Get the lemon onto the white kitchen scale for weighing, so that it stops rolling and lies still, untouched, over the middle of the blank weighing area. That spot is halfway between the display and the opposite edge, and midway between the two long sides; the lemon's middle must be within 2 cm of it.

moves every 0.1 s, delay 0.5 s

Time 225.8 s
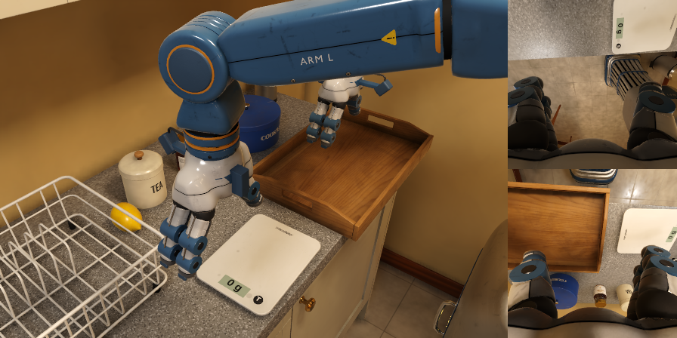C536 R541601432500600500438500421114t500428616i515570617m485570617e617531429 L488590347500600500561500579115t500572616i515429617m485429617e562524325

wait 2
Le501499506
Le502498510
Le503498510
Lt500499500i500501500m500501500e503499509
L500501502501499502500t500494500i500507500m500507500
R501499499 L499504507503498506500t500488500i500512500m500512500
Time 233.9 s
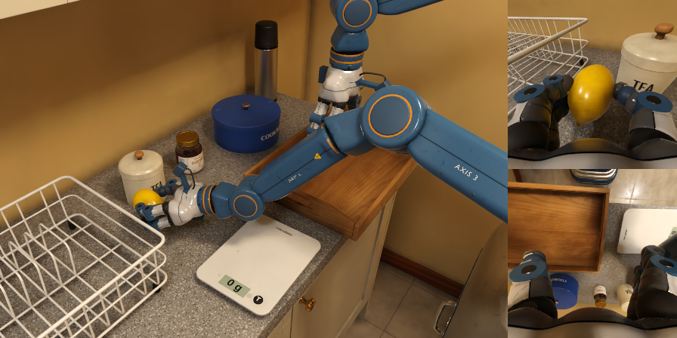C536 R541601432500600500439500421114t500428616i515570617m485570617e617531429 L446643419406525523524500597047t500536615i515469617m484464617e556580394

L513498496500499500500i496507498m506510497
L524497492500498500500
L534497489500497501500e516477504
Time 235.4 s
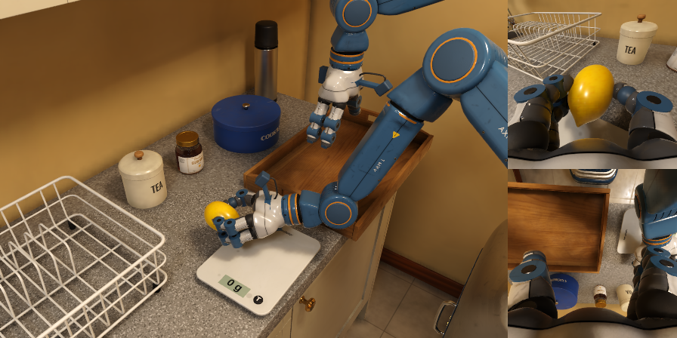C536 R541601432500600500439500421114t500428616i515570617m485570617e617531429 L492640404404525513513500599047t500536615i515469617m484464617e583558400

L503514499
L501509499
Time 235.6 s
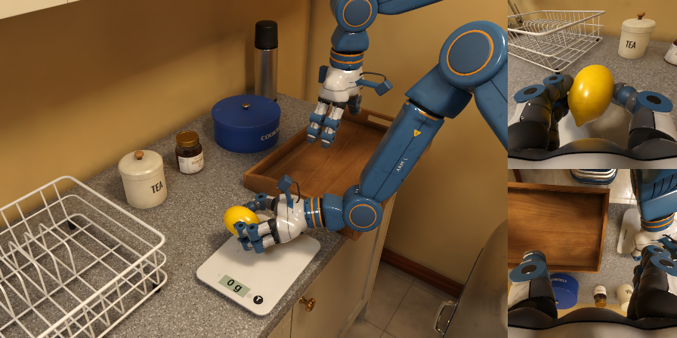C536 R541601432500600500439500421114t500428616i515570617m485570617e617531429 L501641401404525511511500599047t500536615i515469617m484464617e588558401

hold
hold
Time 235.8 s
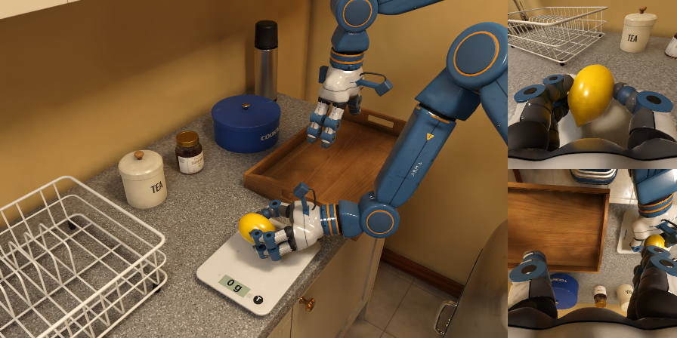C536 R541601432500600500439500421114t500428616i515570617m485570617e617531429 L506645399404525509509500600047t500536615i515469617m484464617e590562403

Li495507498m507510497
L501500500
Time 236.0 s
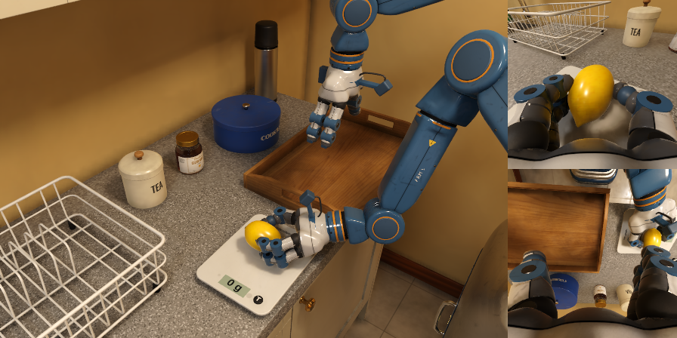C536 R541601432500600500439500421114t500428616i515570617m485570617e617531429 L507648399403525507507500600047t500536615i515469617m484464617e589565404

Lt500492498i498505498m502508498
L500500500t500497500i499502500m502503500
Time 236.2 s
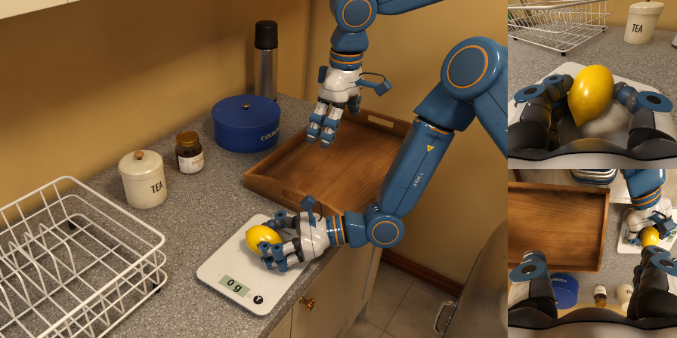C536 R541601432500600500439500421114t500428616i515570617m485570617e617531429 L507650399403525507507500600047t500536615i515469617m484464617e589566405

L500501500t500501500i500499500m500499500
Lt500501500i500499500
